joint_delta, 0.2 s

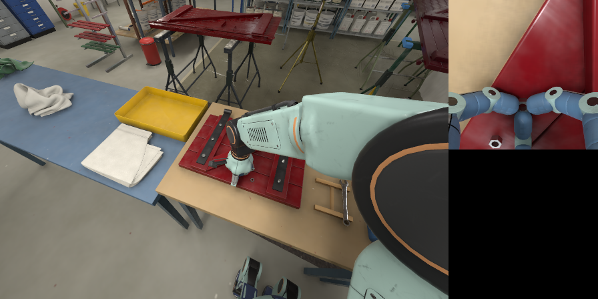R joints -45 21 108 -10 45 42, 309 328 23, -1 0 -100, 99 17 -1, 8, tips 0 -14 132, 11 6 133, -9 5 133. Torso joints 224. Base. Camera 40 244 582, 52 27 -81, 46 -89 0

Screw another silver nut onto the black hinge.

R500500500500501500492t500507495i492496493m509495492 B500500500
